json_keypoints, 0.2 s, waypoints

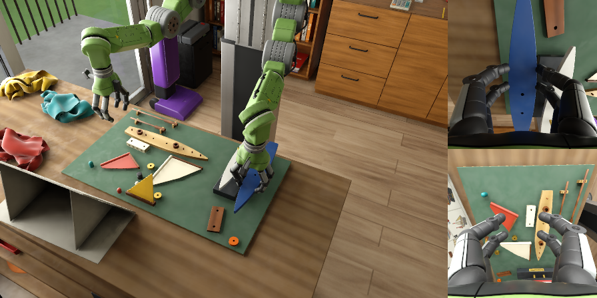R 542 -236 181, 0 0 -100, -100 -1 0, 54, tips 18 -35 147, 18 35 146, -18 35 147, -18 -35 146. L 557 287 105, 1 0 -100, 1 -100 0, 40, tips 18 28 146, 18 -28 146, -18 -30 146, -18 31 146. Base. Camera 1243 534 935, -65 -32 -69, -45 89 1
{"right": {"points": [542.7, -235.6, 301.2, 579.3, -235.4, 181.1, 505.0, -236.2, 181.4], "thumb": [18.0, -35.2, 146.5], "index": [18.4, 35.0, 146.4], "middle": [-18.4, 34.8, 146.6], "ring": [-18.4, -35.2, 146.5]}, "left": {"points": [556.4, 287.0, 224.6, 557.4, 256.8, 104.6, 557.1, 316.6, 104.5], "thumb": [18.2, 27.9, 145.8], "index": [18.4, -27.9, 145.6], "middle": [-18.4, -30.2, 145.8], "ring": [-18.4, 31.2, 146.2]}, "base": [0.0, 0.0, 0.000]}

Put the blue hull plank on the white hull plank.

{"right": {"points": [542.5, -236.1, 301.1, 579.2, -235.9, 181.0, 504.8, -236.7, 181.3], "thumb": [18.0, -35.4, 146.6], "index": [18.4, 34.5, 146.5], "middle": [-18.4, 34.3, 146.6], "ring": [-18.4, -34.8, 147.2]}, "left": {"points": [541.0, 257.7, 272.9, 540.5, 234.6, 153.0, 540.1, 279.4, 152.8], "thumb": [18.2, 5.8, 138.1], "index": [18.4, 3.0, 133.9], "middle": [-18.4, 4.5, 132.8], "ring": [-18.4, -4.5, 133.1]}}
